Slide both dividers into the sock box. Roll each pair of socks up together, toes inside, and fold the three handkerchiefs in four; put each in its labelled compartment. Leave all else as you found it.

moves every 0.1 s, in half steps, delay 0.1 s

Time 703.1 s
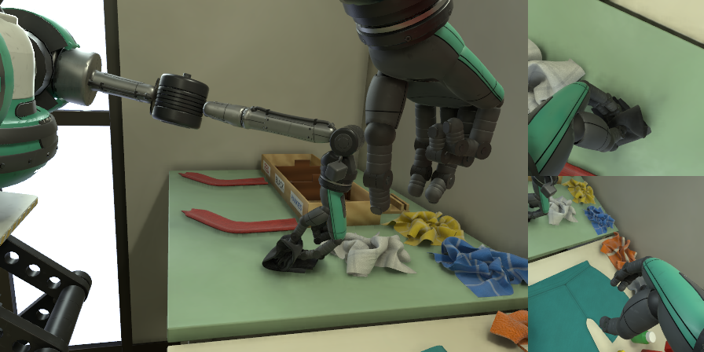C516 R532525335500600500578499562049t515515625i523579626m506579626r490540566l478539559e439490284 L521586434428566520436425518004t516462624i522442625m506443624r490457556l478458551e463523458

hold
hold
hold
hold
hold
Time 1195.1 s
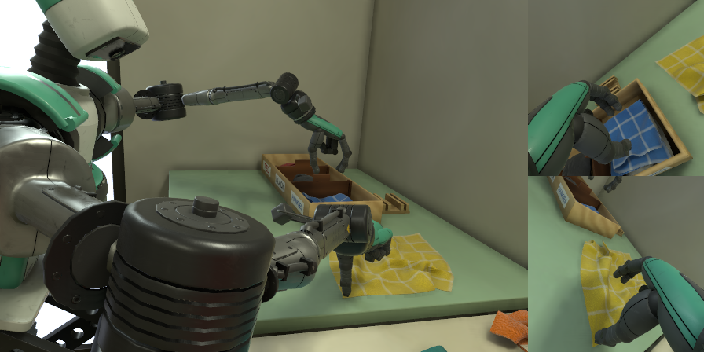C516 R547587419517593533544463582085t515496624i524597626m506596626r490540566l479539560e491536310 L545563501508600501402508482046t515484624i524422625m506423625r490459566l478461560e441531531

Rt501499500 L512506454501506488500
L512506454502508487500t500503500i500498500m500497500
L510508456502508487500m500498500
Rt501500500 L511512458501506488500t500503500i500498500m500498500
L510518456500506490500e511506496
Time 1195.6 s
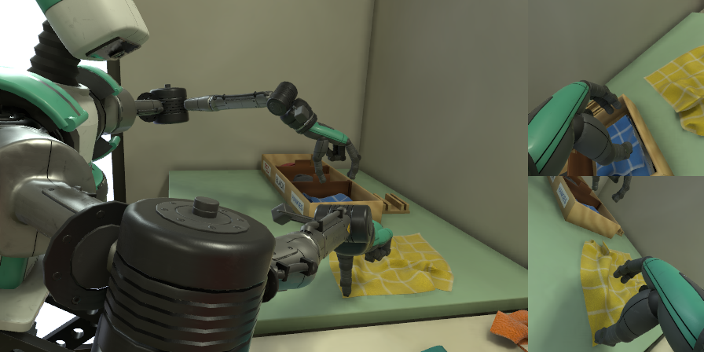C516 R547587419517593533544463582085t515497624i524597626m506596626r490540566l479539560e491536310 L549565490518598502402519488054t515488624i524419625m506418625r490459566l478461560e443533530

L507524453500506490500t500502500i500497500m500498500e512506494
L506524455500508490500m500498500
L506524455500508490500t500502500i500497500m500497500
L506526455500506490500
L507524453501506488500t500503500i500498500m500498500
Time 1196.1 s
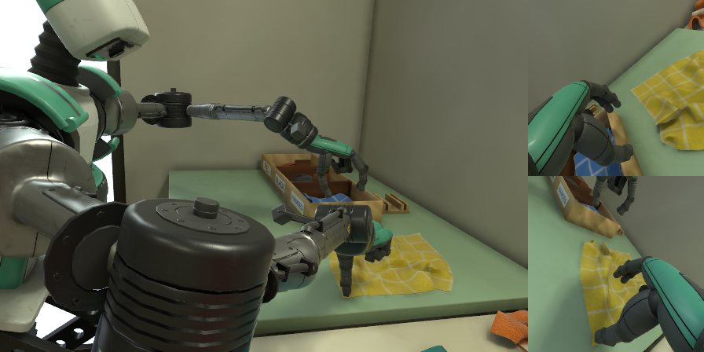C516 R547587419517593533544463582085t515497624i524597626m506596626r490540566l479539560e491536310 L551570479527596501404527494060t515490624i524416625m506416625r490459566l478461560e446535528

L506524455501506488500
L505520464m500499500
L501512481498502496500
Rt501500501
hold
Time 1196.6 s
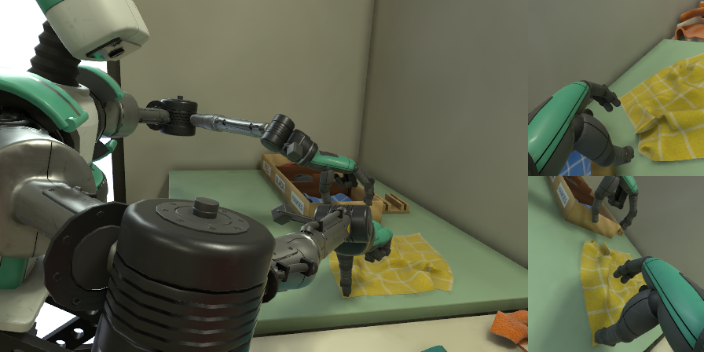C516 R547587419517593533544463582085t515497624i524597626m506596626r490540566l479539560e491536310 L553576470534594500406534497064t515493624i524414625m506414625r490459566l478461560e449539526

hold
Rt501500500
hold
L502500501
hold
L502500501
hold
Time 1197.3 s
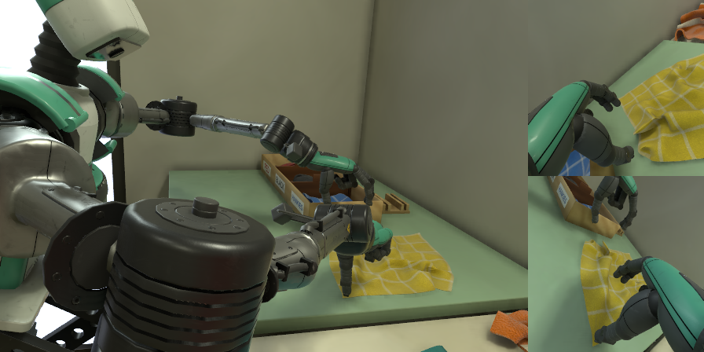C516 R547587419517593533544463582084t515497625i524597626m506596626r490540566l479539560e491536310 L553576470534594500406534497064t515493624i524414625m506414625r490459566l478461560e449540526

Rt501499499
hold
L501502498
L501508496502506497500
L502516491502510494500
L501522488500512493500
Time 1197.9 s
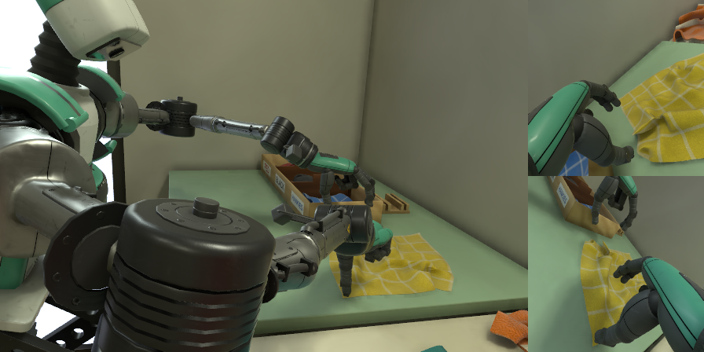C516 R547587419517593533544463582085t515497624i524597626m506596626r490540566l479539560e491536310 L553577469535594500406535500064t515493624i524414625m506414625r490459566l478461560e449540526

L500522487499512492500
L500522487500512493500
L501520488500514493500
Rt501500501 L501522488500514493500
L501522488499512492500e494506501
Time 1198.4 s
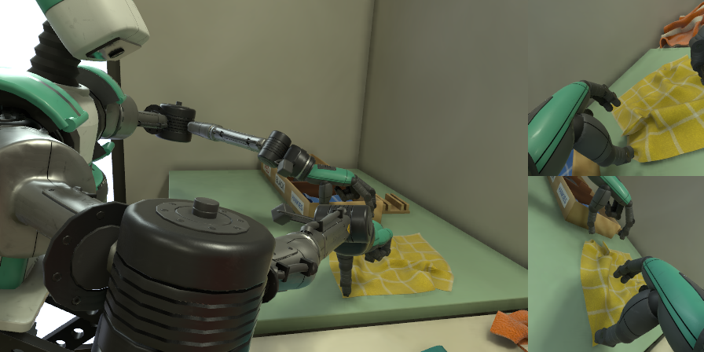C516 R547587419517593533544463582085t515497624i524597626m506596626r490540566l479539560e491536310 L554582466541591496409541510064t515493624i524414625m506414625r490459566l478461560e448543526

L502518491
L502516497
L503516500
L503516500
L504514498
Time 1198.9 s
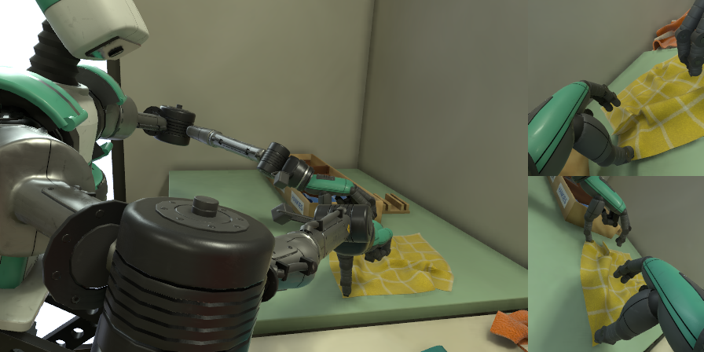C516 R547587419517593533544463582085t515497625i524597626m506596626r490540566l479539560e491536310 L554586465544590494411544513064t515493624i524414625m506414625r490459566l478461560e447545526

L502514497
Rt501500499
L501504498
hold
Rt501499500 Lt501500501
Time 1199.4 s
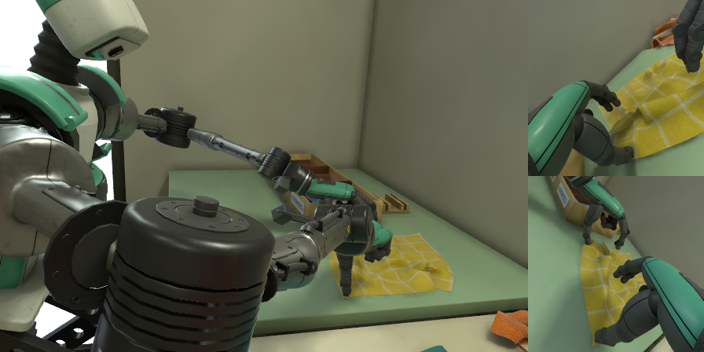C516 R547587419517593533544463582085t515497624i524597626m506596626r490540566l479539560e491536310 L555588464544590494411544513064t514493624i524414625m506414625r490459566l478461560e448546525

hold
hold
Lt501501500
L502504501
hold
L500506500t501502500
hold
hold
Lt502503500
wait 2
R498506499 L497506500
R495506496500502500500 L490506497500498500500t502504499
R492506497 L481506496500496500500
R491506496500502500500 L478504493499496502500
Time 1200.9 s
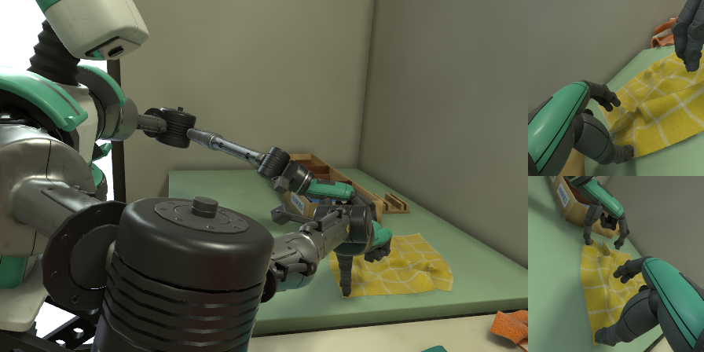C516 R547587419518593533544463582084t515498624i524597626m506596626r490540566l479539560e491536309 L554589464543590494411544513062t515491624i524414625m506414625r490459566l478461560e447546526

R488506496500502500500 L479504495499496502500t501506500
R489506494t502497500 L479504495499496502500
R491506496500502500500 L478506496502494501500
R491506496t502496500 L478506496502494501500t501505500
R490506497500502500500t502495500 L479506495499494502500t501506500
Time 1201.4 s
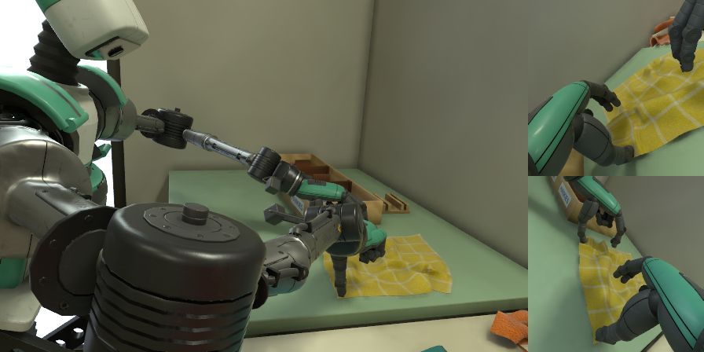C516 R545587418518593532545463581082t515499625i524597626m506596626r490540566l479539560e490537308 L549589463543590496410543510063t516492624i524414625m506414625r490459566l478461560e445547527

R491506496 L479506495499496502500
R491506496499502502500t502495499 L478506496500496503500
R489506494t502495499 L478506496500496503500t500507500
R491506496500502500500 L478506496499494502500
R491506496502504501500t502496499 L478506496500494500500
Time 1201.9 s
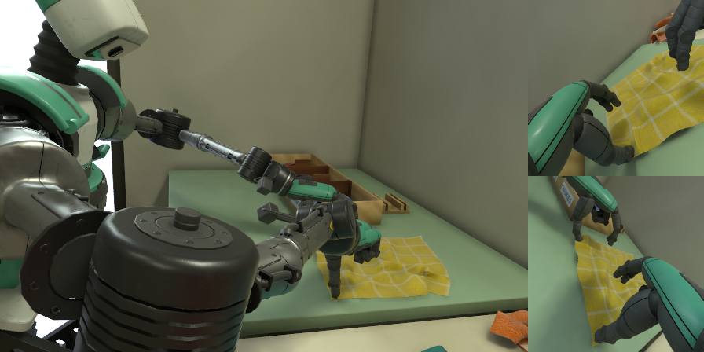C516 R542587417518593531546464581085t515497625i524597626m506596626r490540566l479539560e489537307 L543589462541591497409542506064t516492624i524414625m506414625r490459566l478461560e443548527

R491506496 L478506496502494501500
R489506494 L479506495t501507500
R491506496500502500500t502497499 L479506495499496502500
R490506497 L478506496499494502500
R490506497500502500500 L476506495
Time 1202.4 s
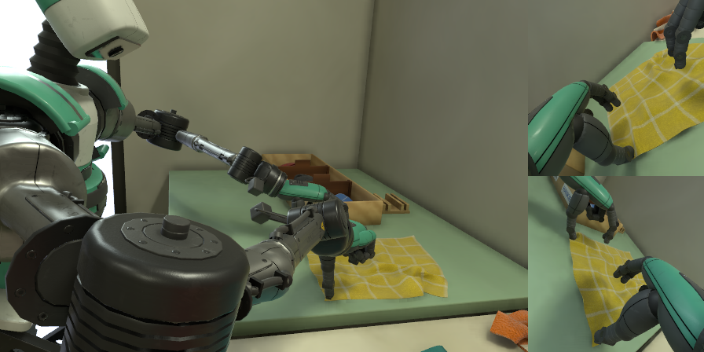C516 R540587416518593530548464580085t515496624i524597626m506596626r490540566l479539560e487538305 L538589461541591499409541503064t515493624i524414625m506414625r490459566l478461560e442548528

R491506496 L479506495502496501500
R491506496500502500500 L479506495502494501500
R491506496500502500500 L479506495499494502500
R491506496t502498500 L476504495499496502500
R491504496502502501500 L478506496499496502500
